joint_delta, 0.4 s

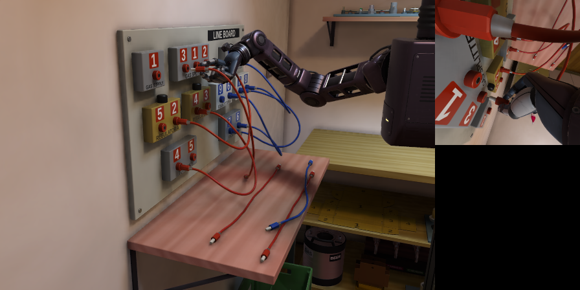R joints 56 45 -28 100 91 -67 173, 583 -123 411, 63 76 18, -4 27 -96, 3, tips 13 28 105, 13 50 105, 6 38 52, -8 37 47, -18 35 43. Torso joints 822. Base. Camera 298 962 547, 21 -93 -30, -98 -22 0

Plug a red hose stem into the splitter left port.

R475497505519457550456497t502514496i502486495m500500500r500500500l501499500 B500500500
